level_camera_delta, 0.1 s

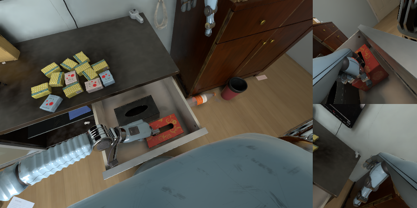R 123 232 400, 0 100 0, -39 0 92, 108, tips 16 23 126, 25 155 127, 7 155 127, -11 156 122, -28 156 103. L -45 624 117, -4 100 -3, -92 -5 -38, 24, tips 17 -56 128, 16 -125 127, 6 -68 80, -9 -62 61, -21 -60 54. Camera 1088, 0 91 43, 100 0 0

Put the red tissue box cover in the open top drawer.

R500500500500500500500 L500500500500500500505t499505500i500498500m501499501r499498505l501500507
